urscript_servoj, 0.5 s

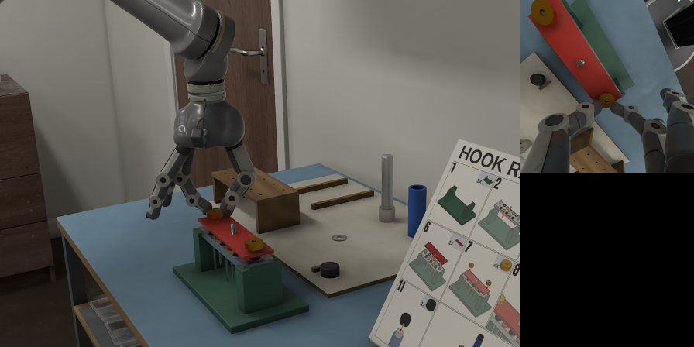R joints -43 61 -76 121 49 76 131, 498 -113 124, 0 1 -100, -75 66 0, 13, tips 0 -21 175, 30 98 176, 0 15 175, -30 95 176. Torso joints 773. Base. Camera -26 -1138 540, 49 82 -31, 85 -53 -5
servoj([-0.7590, 1.0616, -1.3272, 2.1131, 0.8529, 1.3336, 2.2790])
rq_move(234)
set_thumb([0.000, -0.021, 0.175])
set_index([0.030, 0.098, 0.176])
set_middle([0.000, 0.015, 0.175])
set_ring([-0.030, 0.095, 0.176])
set_torso([0.773])
set_base([0.000, 0.000, 0.0000])

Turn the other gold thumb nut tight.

servoj([-0.7645, 1.0640, -1.3382, 2.1126, 0.8498, 1.3395, 2.3045])
rq_move(255)
set_thumb([0.000, -0.002, 0.167])
set_index([0.030, 0.097, 0.176])
set_middle([0.000, -0.013, 0.162])
set_ring([-0.030, 0.096, 0.176])
set_base([0.000, 0.000, -0.0007])
